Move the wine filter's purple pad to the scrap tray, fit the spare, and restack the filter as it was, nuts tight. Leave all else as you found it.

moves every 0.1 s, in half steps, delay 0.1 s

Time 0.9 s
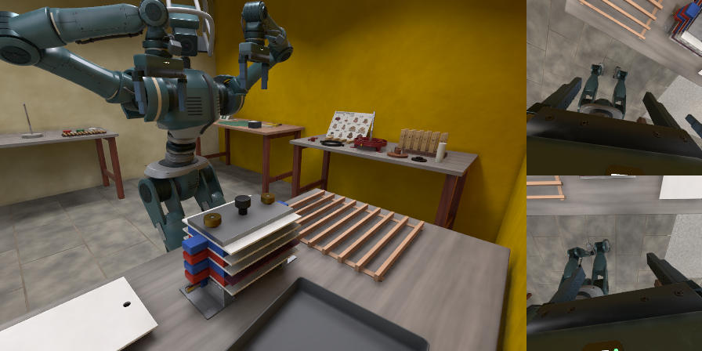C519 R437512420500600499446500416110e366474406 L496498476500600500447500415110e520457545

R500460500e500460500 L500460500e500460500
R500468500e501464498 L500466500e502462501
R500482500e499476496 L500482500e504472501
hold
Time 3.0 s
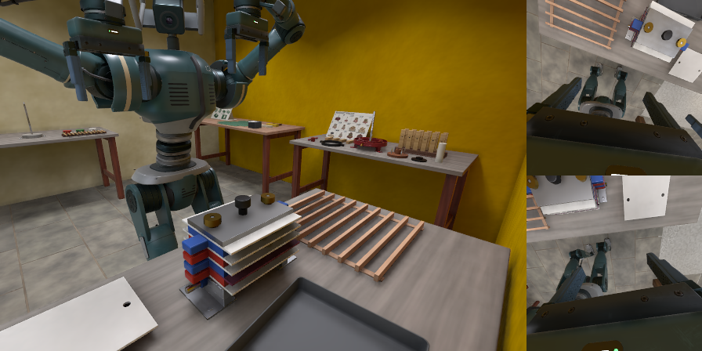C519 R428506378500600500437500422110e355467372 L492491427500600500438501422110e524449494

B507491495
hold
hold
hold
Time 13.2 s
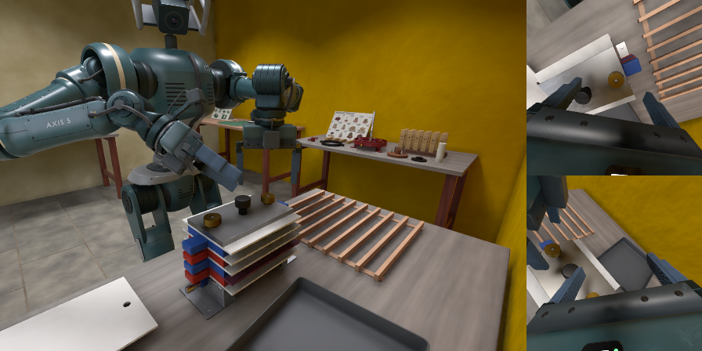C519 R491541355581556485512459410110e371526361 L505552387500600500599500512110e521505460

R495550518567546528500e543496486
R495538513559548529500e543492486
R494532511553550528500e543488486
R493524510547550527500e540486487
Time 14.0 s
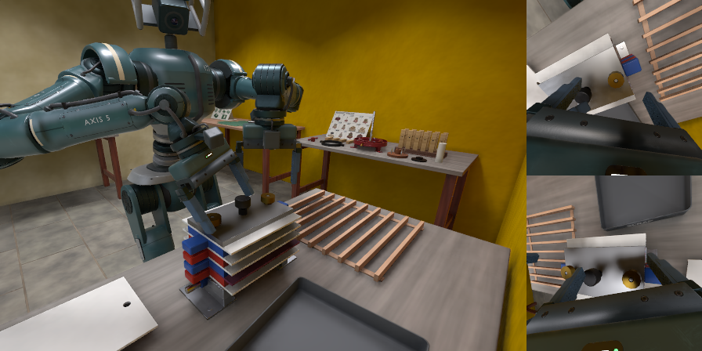C519 R487555360545589499444527422110e388522355 L505552387500600500599500512110e521505460

R487504504520546526500e531480492
R485500503517544524500e526480493
R484496501513542523500e525480495
R484494501511540522500e525480495
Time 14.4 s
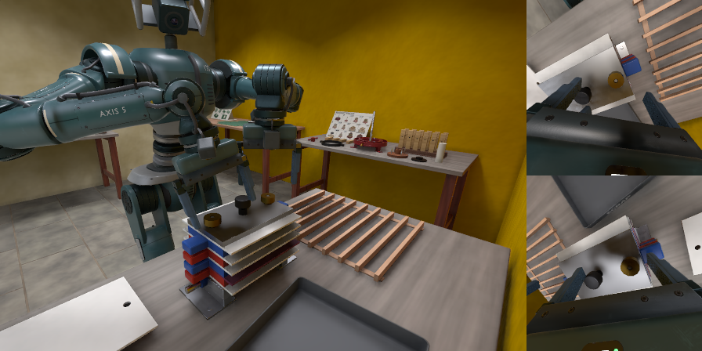C519 R484556360527596501417524450110e395518353 L505552387500600500599500512110e521505460

R485494499507538522500e521480495
R488492498506534519500e522478496
R488490498504530518500e515482497
R488492498502528514500e514486498
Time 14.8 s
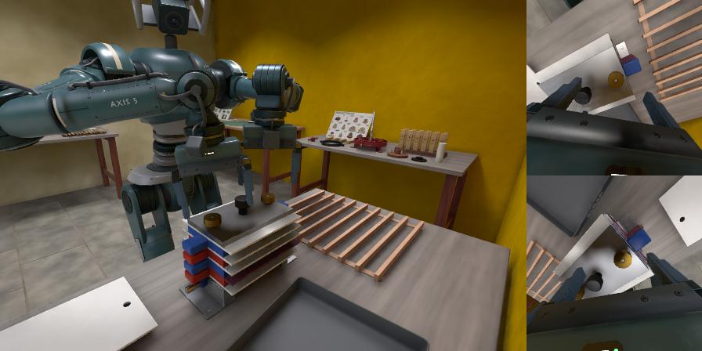C519 R481554360512599501404512477110e400513352 L505552387500600500599500512110e521505460

R489492499500524513500e514486498
R491492500501520512500e510488498
R492492498500516509500e512490499
R495496497499514506500e507492499
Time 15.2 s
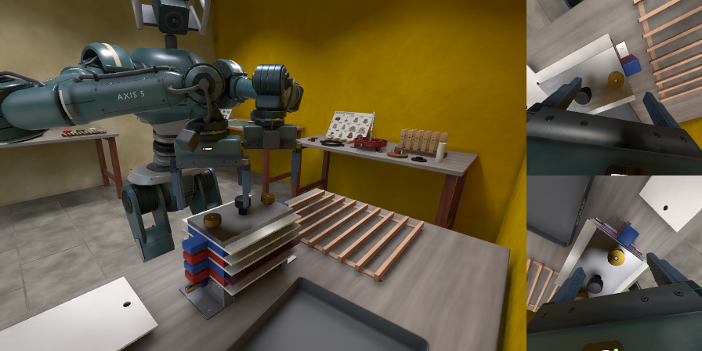C519 R479552360503600501400503494110e403510352 L505552387500600500599500512110e521505460

R496496498500510504500
hold
R498500499499502502500
hold
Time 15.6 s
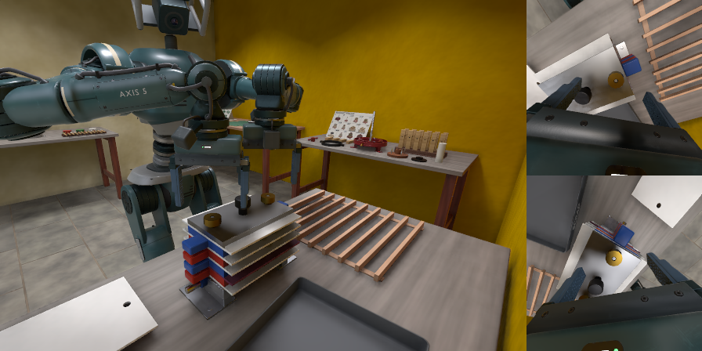C519 R478552360500600500400500500110e404509352 L505552387500600500599500512110e521505460

R500500500
hold
R500500500500498500460 L500502500500500500460
R500506500500498500460 L500508500500500500460
R500514500500500500460 L501518503500500500460
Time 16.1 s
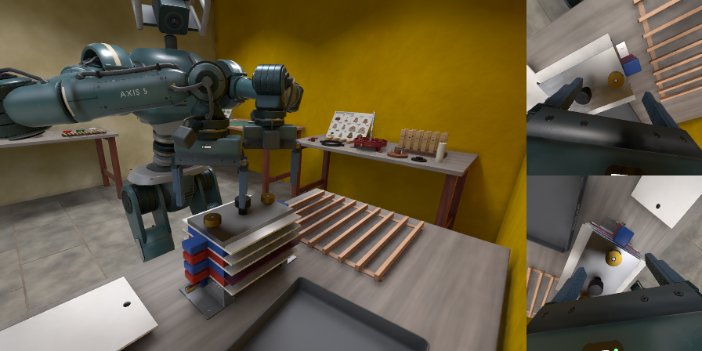C519 R478552360500600500400500500096e404509352 L505552387500600500599500512097e521506460

R501522498500500500460 L501528503500500500460
R502528496500500500460 L503534504500500500460
R501528498500500500464 L503534504500500500463
R501524498 L503530504
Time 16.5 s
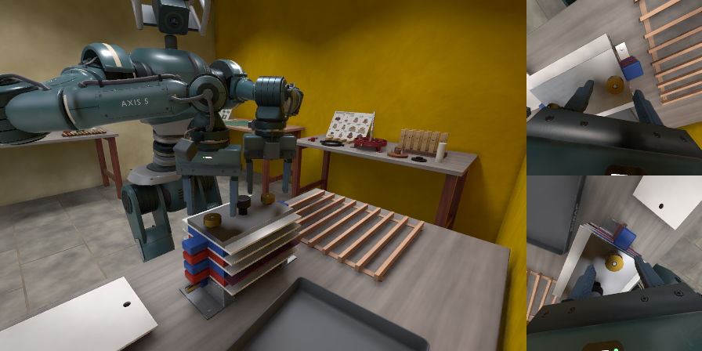C519 R478557359500600500400500500064e404511352 L506558388500600500599500512066e521508460

R501518498 L501522503
R499512497 L500516500
R500506500 L500508500
hold
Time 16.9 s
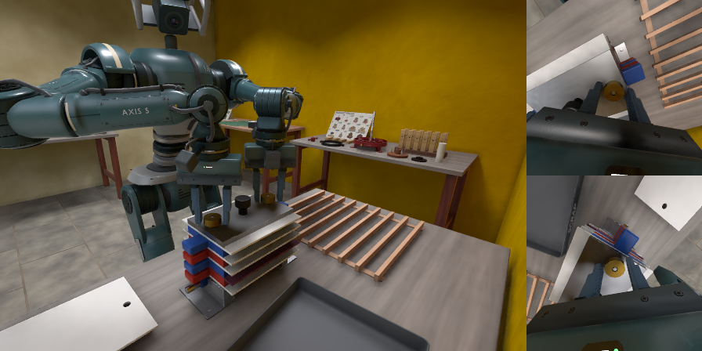C519 R478561359500600500400500500042e404512352 L506563388500600500599500512042e521511461

L500500500
R500500500500500500481 L500500500500500500481
hold
hold
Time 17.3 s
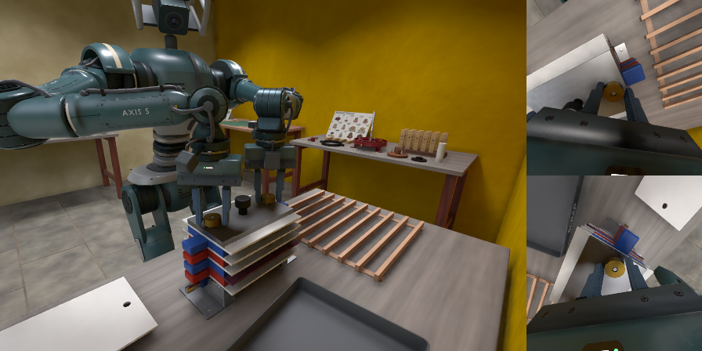C519 R478561359500600500400500500034e404512352 L506563388500600500599500512034e521511461

hold
R500500500501498498500 L500500500500496500500
R500500500501464498500 L500500500500462500500
R500500500501418498500 L502500501500418500500
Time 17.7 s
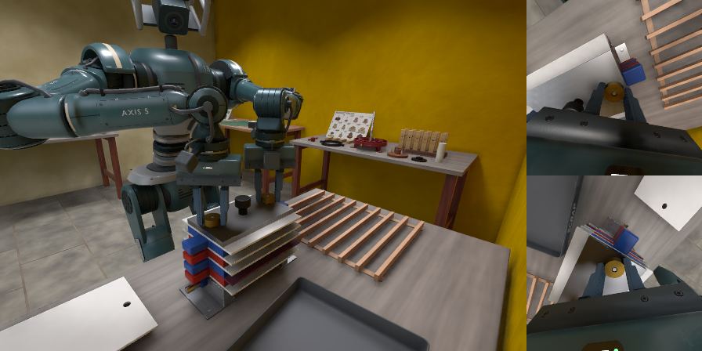C519 R478561359500600500401500490033e404512352 L506563388500600500597500523033e521512461

R500500500503392499500e501490498 L502500501502394501500
R500500500504390497500 L502500501502390501500
R500500500504390497500 L502500501502388501500
R498500499504388497500 L502500501502388501500
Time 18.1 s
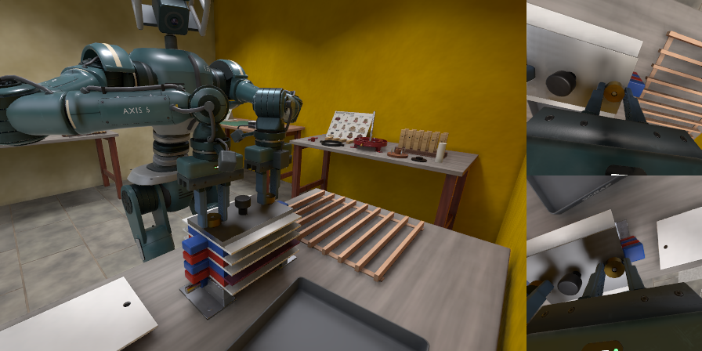C519 R478561359500600499431499428033e404511352 L506563388500600499560500580033e521514461

R498500499505388498500 L502500501502390501500e496506498
R498500499504390500500 L502500501501390503500
R496500498504390500500e496490498 L502500501501388503500
R497500496504390500500 L503500499501388503500
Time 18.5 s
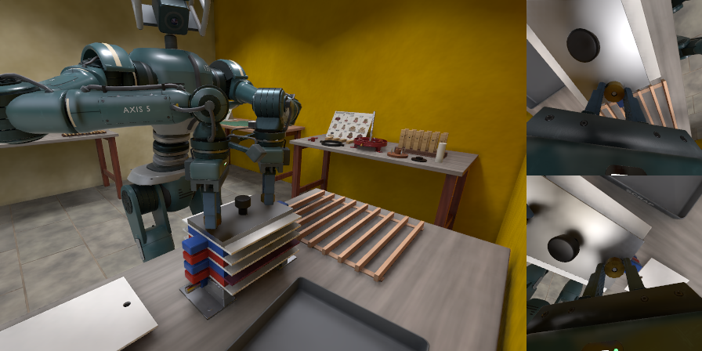C519 R479561359500600498518498402033e404510352 L506563388501600499470501595033e519517461

R497500496506390501500 L503500499501388503500
R497500496506390501500 L503500499501388503500
R498500495505390503500 L503500499501388503500
R498500495504388502500e501490498 L503500499503388504500e494510499
